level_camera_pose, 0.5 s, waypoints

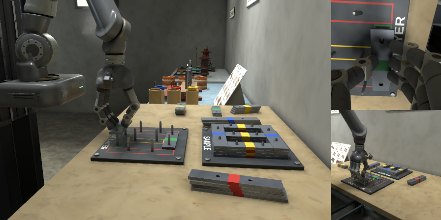R -154 251 895, 0 100 0, -99 0 13, 15, tips 0 -25 176, 30 14 178, 0 14 178, -30 14 178. Base. Camera 334, 0 24 97, 100 1 0
R462563474500600500401500513015t500500500i500500500m500500500r500500500 B500500500

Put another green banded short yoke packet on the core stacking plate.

R461570474500600500401500513000t500522491i500489496m500489495r500488495
